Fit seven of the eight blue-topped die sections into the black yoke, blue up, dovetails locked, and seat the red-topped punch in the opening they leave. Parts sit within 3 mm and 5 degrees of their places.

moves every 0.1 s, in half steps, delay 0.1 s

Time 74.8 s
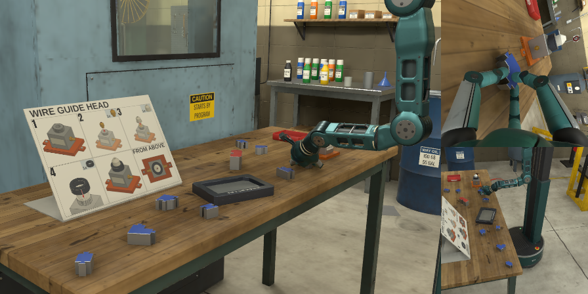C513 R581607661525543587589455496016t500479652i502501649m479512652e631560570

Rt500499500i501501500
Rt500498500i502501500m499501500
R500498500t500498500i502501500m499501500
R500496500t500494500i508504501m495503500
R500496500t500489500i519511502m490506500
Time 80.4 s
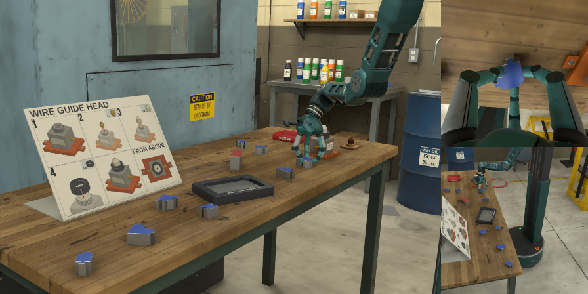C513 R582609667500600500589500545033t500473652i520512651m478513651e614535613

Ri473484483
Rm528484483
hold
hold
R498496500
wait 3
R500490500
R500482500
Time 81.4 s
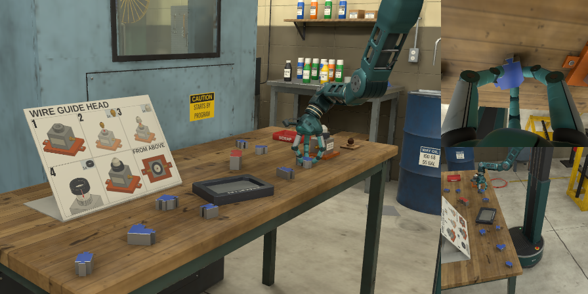C513 R582608667500600500589500545033t500473652i520512651m478513652e614535613

R500474500
R499468496
R485454481500494500500t500528486i470482479m531481479
R466448463500486500500t500531483i466480475m535479475
R442452439500476500500t500534480i463479471m538477471
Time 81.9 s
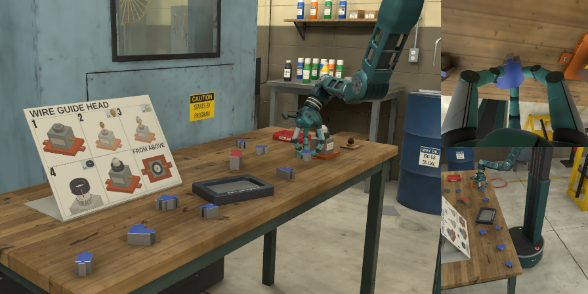C513 R580600665500600500588500547033t500473652i520512651m478513651e614536611

R424464417500468500500m538478471
R413476405500464500500m537478471
R410484400498464500500m537478472
R410490402498464502500
R410494402498464502500
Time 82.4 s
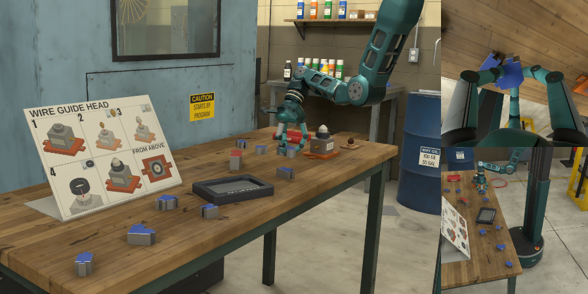C513 R559593642501600500570499571033t500474652i520511651m478512651e609539601

R410498404500462502500
R410502404500462502500
R412506405498464502500
R415508409498466502500
R426510424498470502500
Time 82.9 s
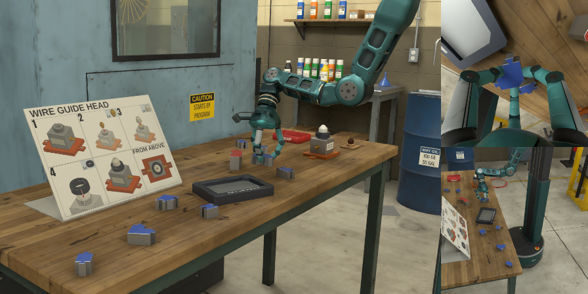C513 R536594617501600500543500590033t500473652i520511651m478512651e598538595

R440512438500476502500i464479472m537477472
R457512456500484502500
R469510468498488502500m537477472
R479510480498492502500m537477472
R488508488500494502500m537477472
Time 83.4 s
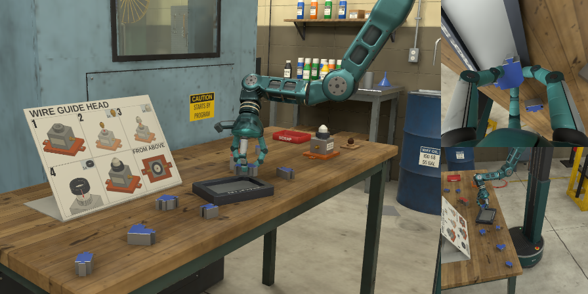C513 R523598603500600500526500596033t500473652i520511651m478512651e588534593

R495504495m537477472
R498500500m537477472
R500498500m537477472
Rm537477472
Rm537477472
Rm537477472
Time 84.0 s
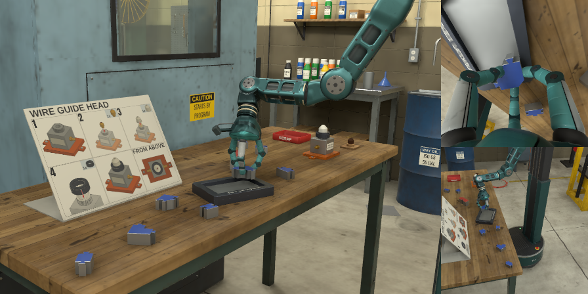C513 R522600602500600500525500597033t500473652i520511651m478512651e586534593

Rm537477472
Rm537477472
R502498500m537477472
R502498498m537477472
Rm537477471
Rm537477471
Rm537477471
Rm537477472
R502498502498500500500m537477472
R502502502496500499500m536477472
R502504502496502499500m536477471
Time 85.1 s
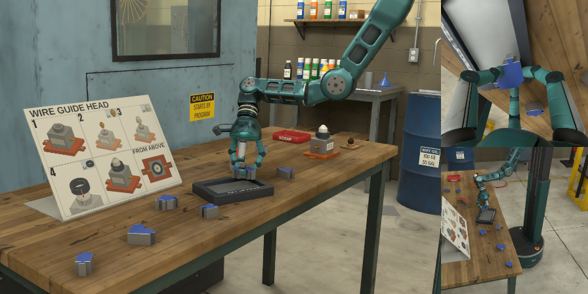C513 R522600602500600500525500597033t500473652i520511651m478512651e586534593

R500506502m536476471
R500508500m536476472
R500508500m536476472
R502508498m536476472
R502506500m536476472
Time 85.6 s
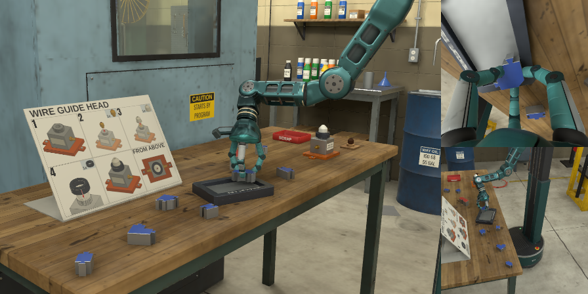C513 R522602602500600498526502597033t500473652i520511651m478512651e585533594

R502504500i464478472m536476472
R500502500i464478472m536476472
R500502500i464478472m536476472
Ri464478472m536476472
Ri464478472m536476472
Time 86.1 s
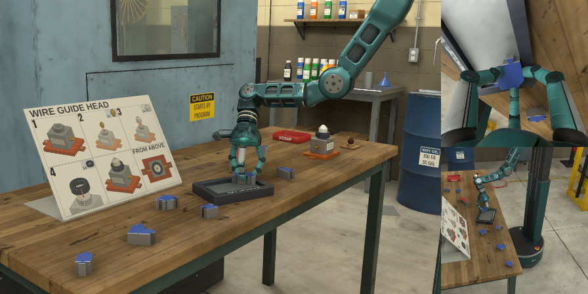C513 R522604602500600498526502597033t500473652i520511651m478512651e585533594

Ri464478472m536476472
Ri465478472m536476472
R500500500t500519492i480488489m520486489
Rt500499500i499500500m501500500
R502500500i501500500m499500500
Rt500499500i501501500m499501500
Rt500499500i501501500m499501500
Rt500498500i502501500m498501500
Rt500498499m498501500
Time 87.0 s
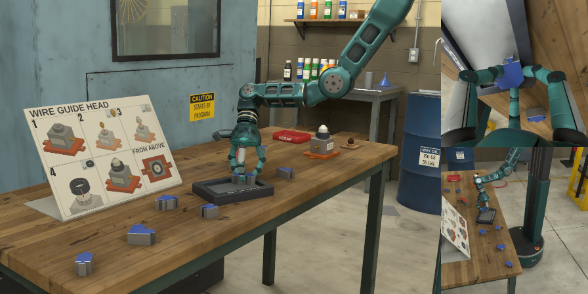C513 R522604603500600498526502597038t500470652i522513652m476514652e585533594

R502494498t500496499i506504500m495503500
R500482498t500491500i513508500m489507500
R498470500t500493501i511506501m491505501
R500464500t500495501
R517466507500508500500
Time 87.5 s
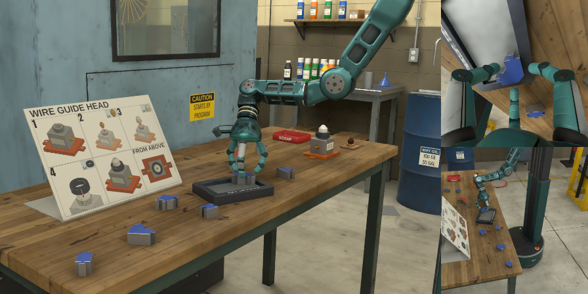C513 R522600602500600498526502597060t500462652i533519652m467519652e586533593

R545470520500522500500
R579476537500540500500
R605484549500556500500
R622492555500564498500
R628496558502568498500
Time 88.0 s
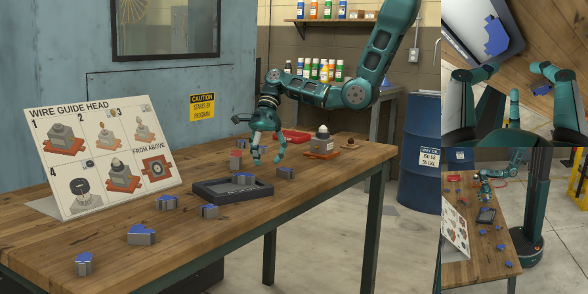C513 R540594611499600498555502584062t500461653i534520653m466520653e601540590

R628500558502568498500
R626502557502568498500
R625502559500568498500
R627504560501568496500
R618504556503562496500
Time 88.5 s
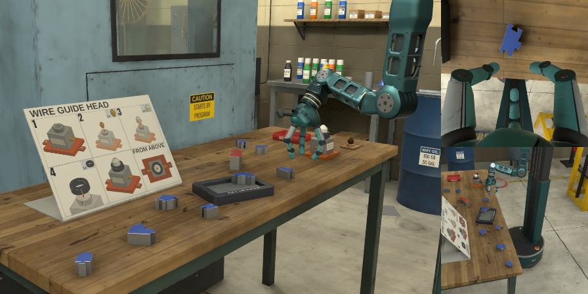C513 R573593626498600499593502537062t500461653i534520653m466520653e623544578

R601504547503554496500
R581504537501544496500
R562504529501532496500
R545504522502522498500
R532502516502516498500
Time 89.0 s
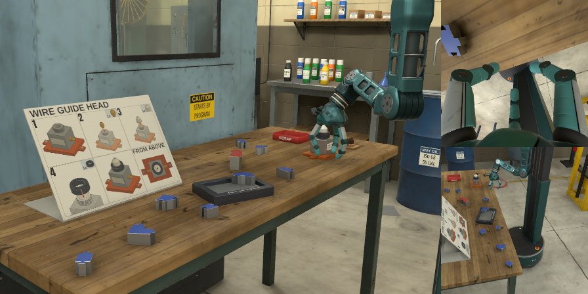C513 R595594636499600499600501497062t500461653i534520653m466520653e625544572

R519502509500510498500
hold
R502500500500502498500
hold
hold
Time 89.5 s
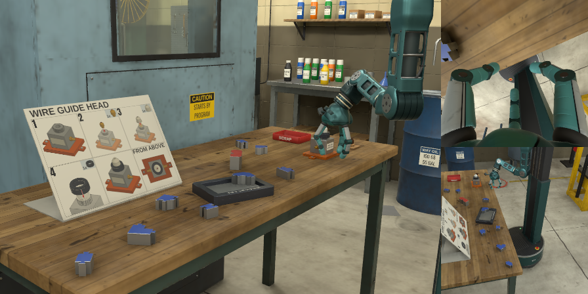C513 R599594638500600500600500490062t500461653i534520653m466520653e624544571

B503500505
B510500518
B520501536
R494502501 B529501552
B534502561
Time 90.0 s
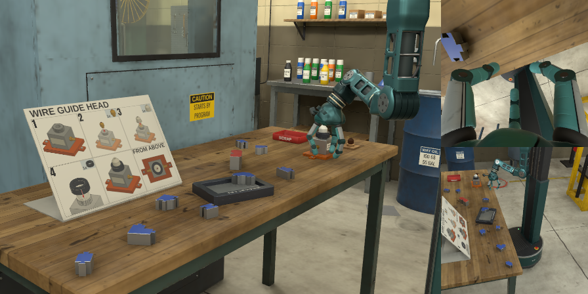C513 R589594637500600500600500497062t500461653i534520653m466520653e621544572

B535502564
B533502559
B527501546
B517501529
hold
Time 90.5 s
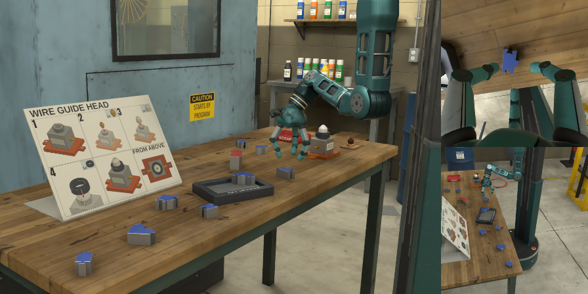C513 R560595630501600500598499517062t500461653i534520653m466520653e604544573

hold
hold
hold
hold
hold
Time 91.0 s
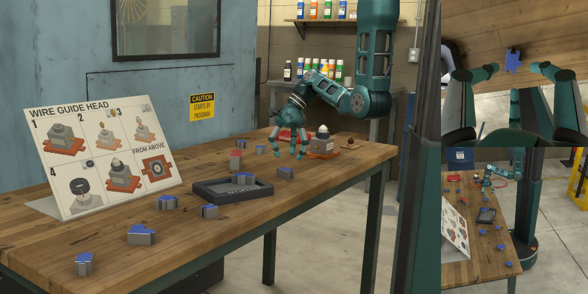C513 R560594630500600500598500518062t500461653i534520653m466520653e603544573

R498512500
R502524500
R504526499500498500500
R502522500
R500514500
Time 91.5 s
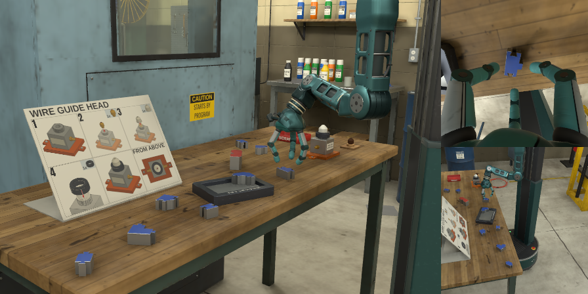C513 R560599629500600500598500519062t500461653i534520653m466520653e603544572

R498508500
hold
R500500500
hold
hold
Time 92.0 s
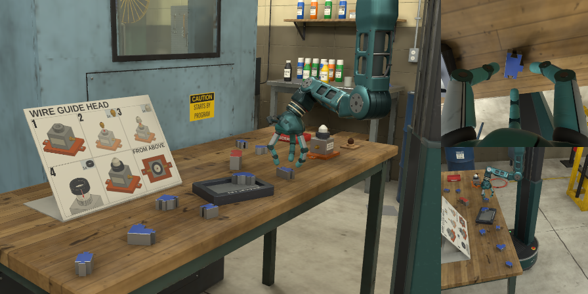C513 R559600629500600500598500519062t500461653i534520653m466520653e603544572

R500508500t500503500i497498500m503498500
R498516500t500505500i495497500m505497500
R498526500t500505500
R498534500t500505500i495497500m505497500
R500530500t500505500i495497500m505497500
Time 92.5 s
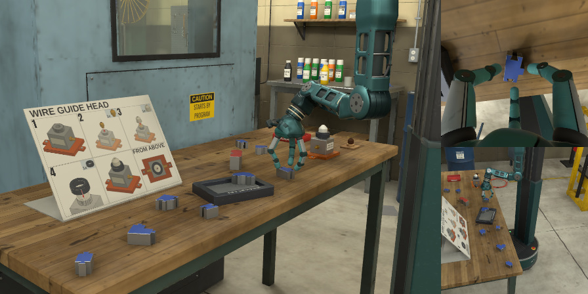C513 R559604629501600500598499519052t500466653i530517653m470517653e603544572

R500520500t500505500m505497500
R500510500t500505500i495497500m505497500
Rt500505500i495497500m500500499
Rt500506498i492495497m509495497
Rt500519492i476486488m525485487
Rt500525488i469482481m533481481
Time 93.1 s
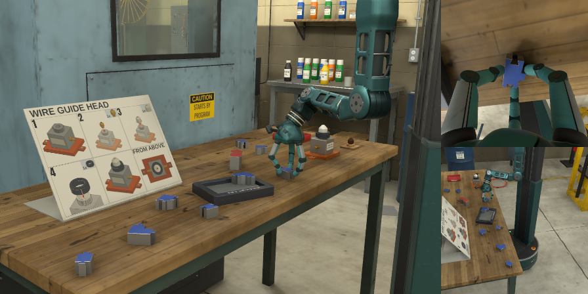C513 R559608629500600500598500519043t500472653i525515653m473516653e603544573

hold
Rt500527486i464480476m537479476
Rt500529484i461478472m540477472
Rt500524486i462479473
Rt500518490i468483480m533481479
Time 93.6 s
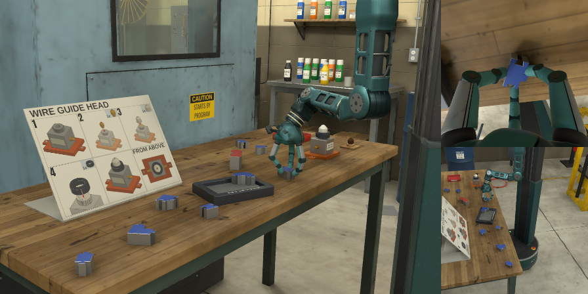C513 R559608629501600500598499519036t500478650i524514652m475514652e603544573

Rt500517492i470484482m532483481
Ri469484482m532483481
Rt500517492i469484482m532483481
R500494500i469484482m532483481
R500488500i469484482m532483481
R500480500i469485482m533483481
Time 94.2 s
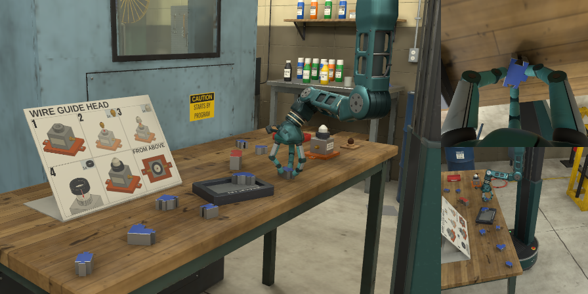C513 R559608629501600500598499519036t500477650i524514652m475514652e603544573

R500474500i469485481m533484481
R493466517504498501500t500519491i467484480m535483479
R482464545512492502500t500522489i463482476m538481475
R466460577522478500500t500525487i460480472m541479471
R452458599531460495500t500526485i459480469m543478468
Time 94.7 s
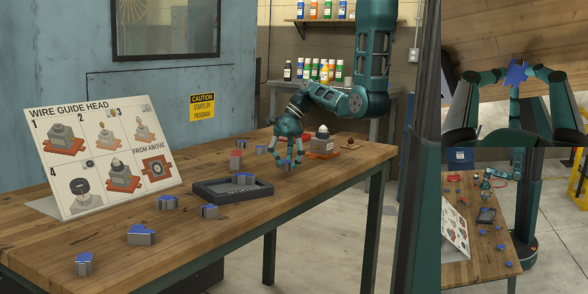C513 R557601634500600504598499521036t500477650i524514652m475514652e602544575

R441458601536446490500i459480469m543479468
R437462588535436488500i459480470m543479469
R437468566531430485500t500525486i459481471m543479469
R437472547529426483500i459481471m543479469
R436478529527426485500i459481470m543479469
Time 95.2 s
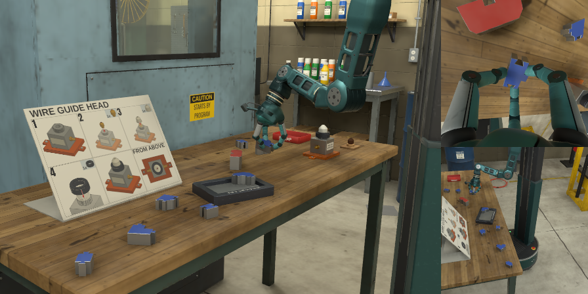C513 R543592658499595533575480563035t500478650i524514652m475514652e591542594

R434482517523424484500i459481470m543479468
R433486502519424485500i459481470m543479468
R430488491517424485500i459481470m543479468
R432490482515424486500i459481470m543479468
R432492471515422486500t500524487i458482470m543480468
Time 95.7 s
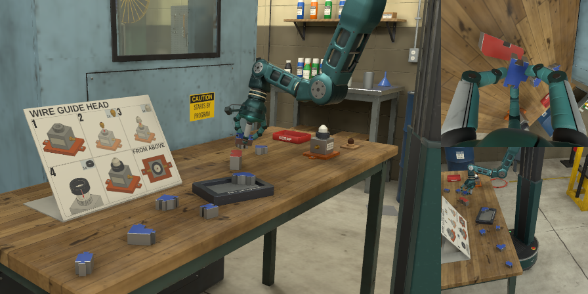C513 R524588662484587546515457589035t500478650i524514652m475514652e580538601

R434494462512420488500i458482470m544480468
R435496454510422490500i458482470m544480468
R437494446510422490500i458482470m544480468
R442496441510422492500i458482470m544480468
R447498435510420492500i458482470m544480468
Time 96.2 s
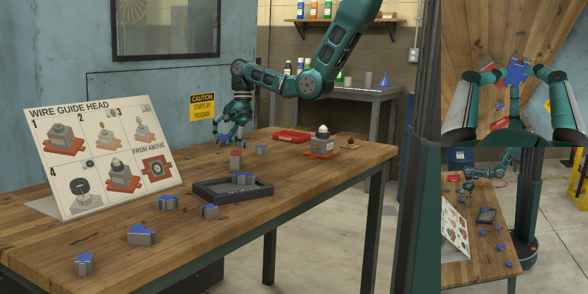C513 R506587651463586536450449570035t500478650i524514652m476514652e570535602

R452500430510420492500i458482470m544480468
R457500425509420494500t500523488i458482470m544480468
R463500424509420494500i458482470m544480468
R469500423511420494500i458482470m544480468
R475500424511422494500i458482470m544480468
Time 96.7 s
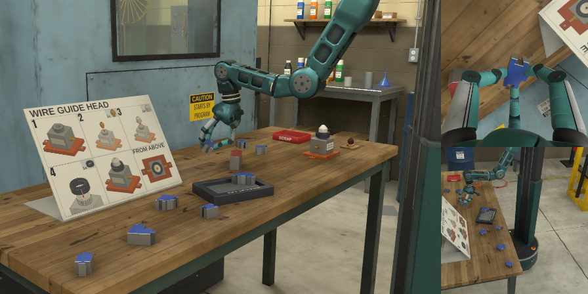C513 R494588632451587511414450514035t500478650i524514652m476514652e565534597

R483502426513422494500i458482469m544480467
R490502429513422494500i458482469m544480467
R496502432515422495500i458483469m544481467
R502504435518422493500t500522488i458483469m544481468
R509504441520422491500i458483469m544481468
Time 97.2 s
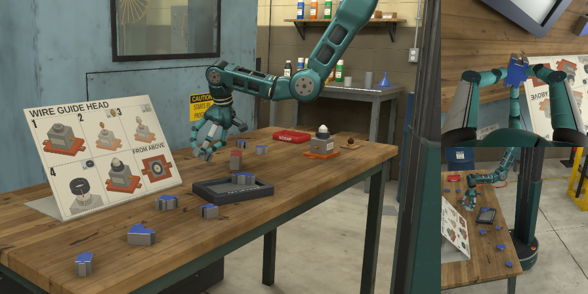C513 R489589612457590488426458448035t500478650i524514652m476514652e564535589

R514504446520424489500t500522489i457483470m544481469
R521506451523424488500i457483470m544481469
R526508458523424488500i457483469m544481468
R531508465525426486500i457483469m544481468
R538510472527428485500i457483469m544482468
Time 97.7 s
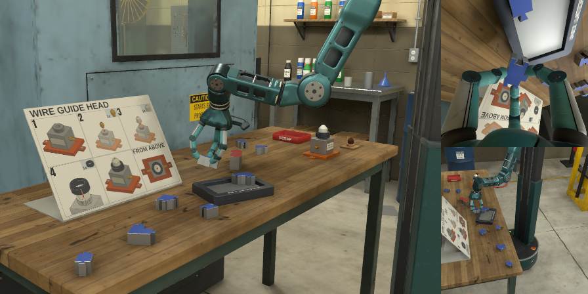C513 R494591598478596483477478405035t500478650i524514652m476514652e568537582

R540512481526436482500t500521489i457483469m544482469
R541512489521450484500i457483469m544482469
R532510494514466488500i457483469m544482468
R525510496510480492500i457484469m544482468
R514506499t500521490i457484469m544482469
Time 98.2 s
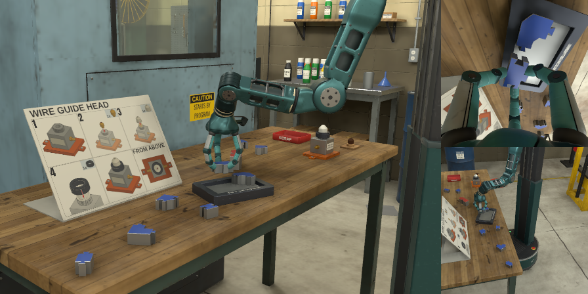C513 R504594594498600497526498403035t500478650i524514651m476514652e576541578

R508502499500498498500i457484469m544482469
R502498500i457484469m544482469
Ri457484469m544482469
Ri457484469m544482469
Rt500520490i457484469m544482469
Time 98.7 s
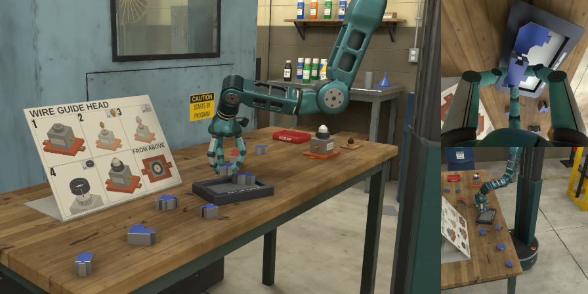C513 R506596594500600498530499405035t500477651i524514651m476514652e577541577

Ri457484469m544482468
R502500498i457484469m544482468
R503502496502498500500i457484469m544483469
R503504496i457484469m544483469
R502504498500498502500i456484469m544483469
R502506500i456484468m545483468
R502506500i456485468m545483468
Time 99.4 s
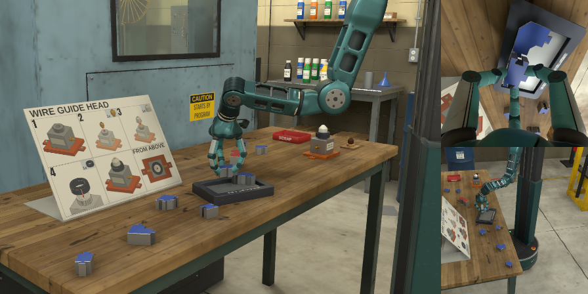C513 R506597594499600499531499405035t500477651i524514651m475514652e578541577

R500508500t500519491i456485469m544483469
R500508500i456485469m544483469
R500504500i456485469m544483469
Ri456485468m545483468
Ri456485468m545483468
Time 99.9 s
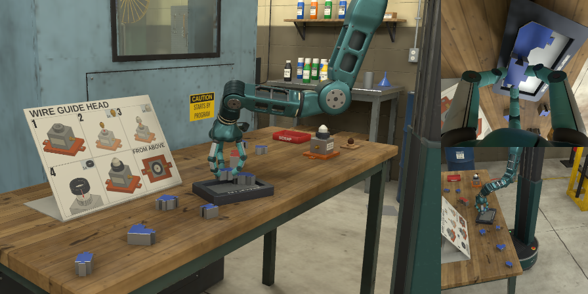C513 R506599594499600499531499405035t500477651i524514651m476514652e578541577

Ri456485468m545483468
Ri456485468m544484468
R500500500t500518491i456485468m544484468
R502506500500498498500i456485469m545484469
R502510500i456485469m545484469
R502514500i456485469m545484469
R500512500t500518492i456485469m545484469
R500510500i456486468m545484469
